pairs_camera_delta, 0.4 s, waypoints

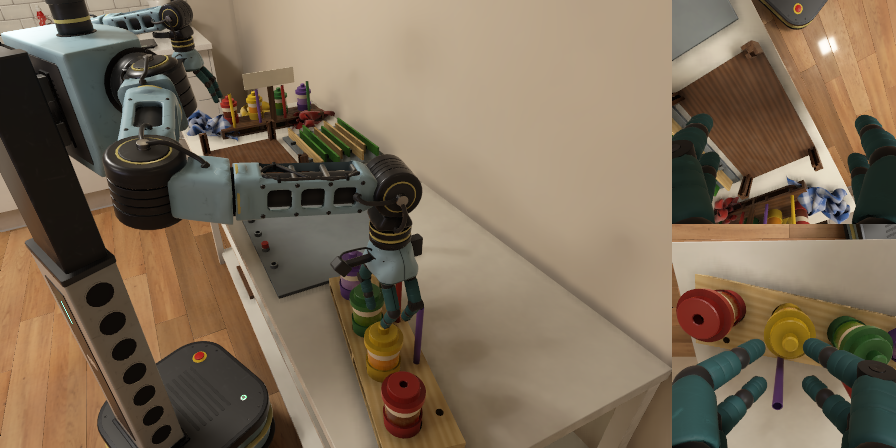R 84 134 731, 5 84 54, -42 -48 77, 30, tips 18 -23 131, 19 23 131, -19 24 131, -19 -23 131. L -409 -371 1335, 5 80 59, -100 0 8, 112, tips 19 66 131, 19 -66 131, -19 -66 131, -19 66 131. Base. Camera 707, -5 -83 -55

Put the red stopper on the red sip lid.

R: position x=-36 y=-64 z=+98 rotation rx=+0.6 ry=-0.3 rz=+0.3 grip=-9 thumb thumb_x=+0 thumb_y=+5 thumb_z=-2 index index_x=+0 index_y=-9 index_z=-2 middle middle_x=+0 middle_y=-9 middle_z=-2 ring ring_x=+0 ring_y=+8 ring_z=-2 | L: position x=+0 y=+0 z=+0 | base forward=+0 left=+0 turn_left=+0.0
